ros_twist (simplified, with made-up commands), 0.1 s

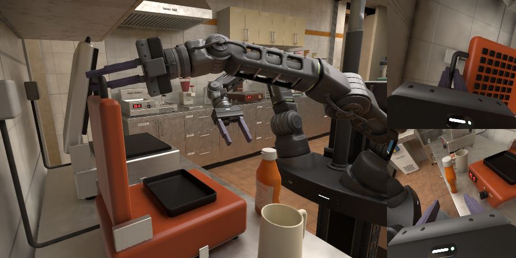R 397 -143 185, 15 75 -64, 98 -20 0, 72. L 862 -45 413, 95 -24 -18, -18 1 -98, 14. Camera 921 440 411, -49 -84 -23, -86 51 -4

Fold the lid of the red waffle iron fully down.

right_twist: {linear: {x: -0.004, y: 0.002, z: 0.002}, angular: {x: 0.00, y: 0.00, z: 0.00}}
right_gripper: {position: 0.072}
left_twist: {linear: {x: -0.199, y: 0.004, z: -0.022}, angular: {x: -0.04, y: 0.49, z: 0.00}}
left_gripper: {position: 0.006}
